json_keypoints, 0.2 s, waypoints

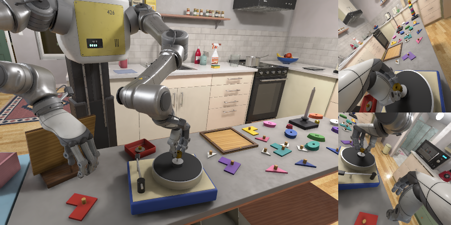R 581 -301 182, 0 0 -100, 94 34 0, 49, tips 13 18 134, 25 83 135, 7 83 135, -11 84 131. L 651 -18 142, -1 1 -100, 24 -97 -1, 18, tips 16 -32 134, 25 -67 136, 6 -66 135, -11 -61 131. Camera 1049 -419 504, -69 62 -37, 66 75 3
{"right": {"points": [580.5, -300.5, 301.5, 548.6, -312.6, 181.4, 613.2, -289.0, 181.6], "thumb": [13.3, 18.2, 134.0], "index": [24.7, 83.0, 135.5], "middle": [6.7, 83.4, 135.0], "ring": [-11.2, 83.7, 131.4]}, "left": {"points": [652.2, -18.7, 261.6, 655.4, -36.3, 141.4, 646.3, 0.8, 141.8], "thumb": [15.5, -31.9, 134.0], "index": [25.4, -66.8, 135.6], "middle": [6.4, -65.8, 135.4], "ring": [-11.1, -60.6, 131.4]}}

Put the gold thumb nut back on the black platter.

{"right": {"points": [580.4, -300.2, 301.5, 547.8, -312.6, 181.5, 613.6, -288.5, 181.6], "thumb": [13.4, 17.7, 134.3], "index": [25.5, 83.1, 134.5], "middle": [6.7, 83.2, 134.8]}, "left": {"points": [650.9, -17.4, 255.8, 653.6, -28.4, 135.7, 647.2, -6.0, 135.8], "thumb": [17.4, -51.5, 128.1], "index": [23.2, -53.1, 130.8], "middle": [6.2, -60.8, 133.1]}}
